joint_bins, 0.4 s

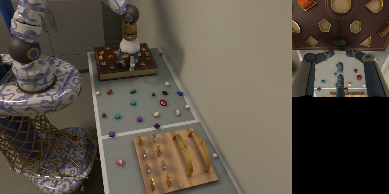R joints -61 28 -48 113 27 50 7, 444 156 88, 1 1 -100, 99 -15 1, 36, tips 0 -26 146, 21 12 146, -23 13 146. Torso joints 521. Base. Camera 545 -653 711, -1 70 -72, 99 8 7

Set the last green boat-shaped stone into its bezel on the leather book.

181 138 144 127 132 119 59 68 128 128 128 128 128 128 128 128 128 128 128 128 128
